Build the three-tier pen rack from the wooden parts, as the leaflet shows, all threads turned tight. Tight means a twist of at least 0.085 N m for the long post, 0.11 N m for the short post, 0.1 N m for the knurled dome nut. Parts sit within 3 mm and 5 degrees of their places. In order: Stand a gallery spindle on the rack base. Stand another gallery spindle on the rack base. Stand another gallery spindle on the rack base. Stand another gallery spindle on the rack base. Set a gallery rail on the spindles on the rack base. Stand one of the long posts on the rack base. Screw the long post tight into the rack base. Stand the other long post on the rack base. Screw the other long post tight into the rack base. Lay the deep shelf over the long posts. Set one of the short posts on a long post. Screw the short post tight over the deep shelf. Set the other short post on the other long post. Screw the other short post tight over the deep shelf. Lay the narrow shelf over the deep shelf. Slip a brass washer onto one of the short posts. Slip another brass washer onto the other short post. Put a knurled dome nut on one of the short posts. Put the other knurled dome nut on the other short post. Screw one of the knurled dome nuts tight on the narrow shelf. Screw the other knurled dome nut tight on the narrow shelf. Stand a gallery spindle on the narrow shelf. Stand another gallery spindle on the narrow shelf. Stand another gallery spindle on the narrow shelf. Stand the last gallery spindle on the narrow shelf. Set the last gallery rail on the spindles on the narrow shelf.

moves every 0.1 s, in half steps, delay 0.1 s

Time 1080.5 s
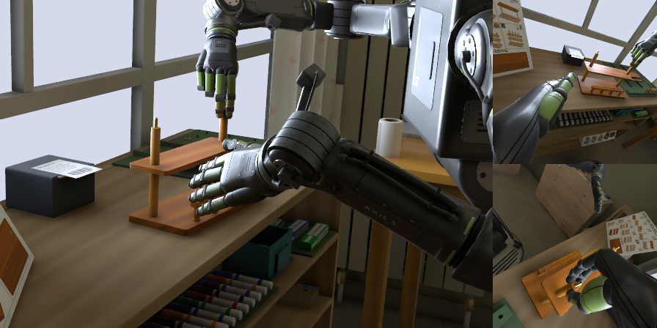C515 R493573630499600495472495404008t514537624i524559626m506561625r490541557l479541552e560529692 L514576514535557574592493462028t556396574i526359600m504347602r482355597l460377585e587575446

R506500497500592500500t503510497m500494498r500501499l500501499
R506500497501586501500
R506500494501582501500m500495498r500501499
R506502494500578503500
R503502494499578501500
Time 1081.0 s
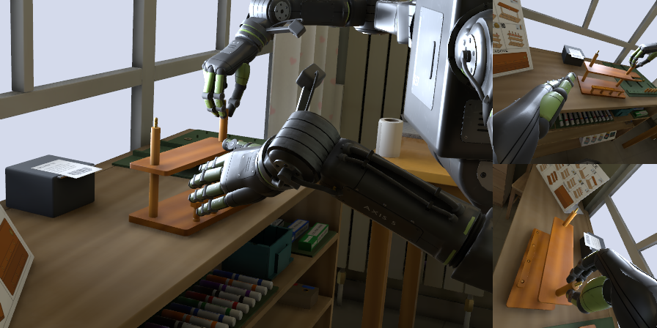C515 R494573630495600497417494444007t514537624i524560625m506560625r490542556l478542551e572527696 L514576513535557574592493462028t556396574i526359600m504347602r482355597l460377585e587575446

R503500494500578500500
R501500493503580500500
R500500492503592500500
R500500492501606501500
R497500492501612501500
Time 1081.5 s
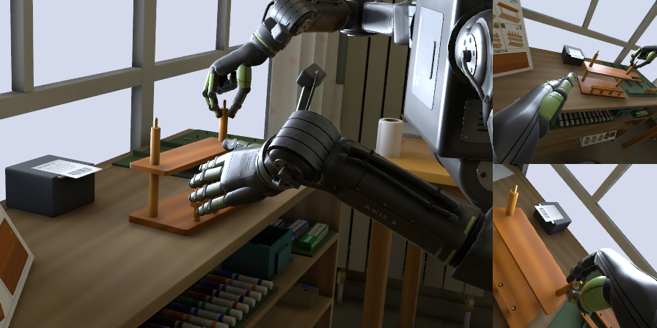C515 R494573629494600501403494523007t514538624i524560625m506560625r490542556l478542551e557529691 L514576514535557574592493462028t556396574i526359600m504347602r482355597l460377585e587575446

R497500492501604501500t502506498i499496499m500496499e376506432
R499498493503562500500t501502500i500499500m500499500
R499498496503510500500t500499500i500502500m500501500
R501500501501452499500t500497500i500504500m500503500
R501500504501408499500t500494500i500506500m500505500
